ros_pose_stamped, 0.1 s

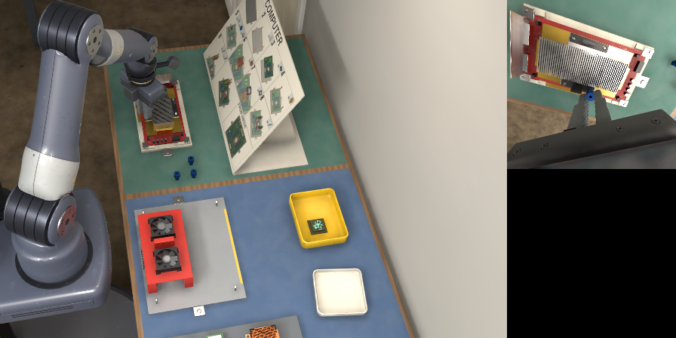R 302 370 878, 0 0 -100, 55 -83 0, 13. Base. Camera 236 -845 2269, 17 57 -80, 98 -21 6
pose: {position: {x: 0.3015, y: 0.3702, z: 0.8776}, orientation: {x: 0.957, y: 0.289, z: -0.001, w: 0.001}}
gripper: {position: 0.0133}
base: {forward: 0.0000, left: 0.0000, turn_left: 0.000}

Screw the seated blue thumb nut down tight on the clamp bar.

pose: {position: {x: 0.3018, y: 0.3701, z: 0.8779}, orientation: {x: 0.941, y: 0.339, z: -0.001, w: 0.001}}
gripper: {position: 0.0108}
